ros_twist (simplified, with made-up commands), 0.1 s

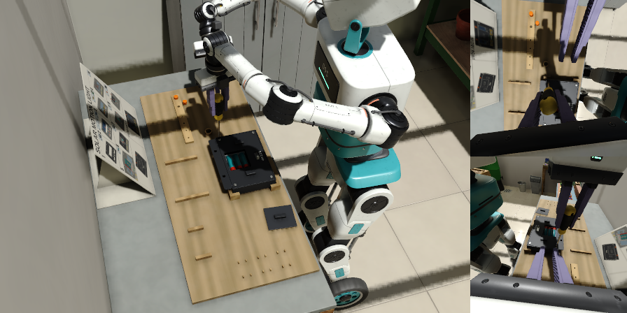R 426 -177 1048, -6 76 -64, 100 8 0, 20. L 458 -72 1064, 0 0 -100, -95 -30 0, 33. Base. Camera 665 1165 2312, -13 -63 -76, -98 20 0

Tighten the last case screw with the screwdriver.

right_twist: {linear: {x: 0.000, y: 0.000, z: 0.000}, angular: {x: 0.00, y: 0.00, z: 0.00}}
right_gripper: {position: 0.020}
left_twist: {linear: {x: 0.000, y: 0.000, z: 0.000}, angular: {x: 0.00, y: 0.00, z: -0.42}}
left_gripper: {position: 0.000}
cmd_vel: {linear: {x: 0.000, y: 0.000}, angular: {z: 0.00}}
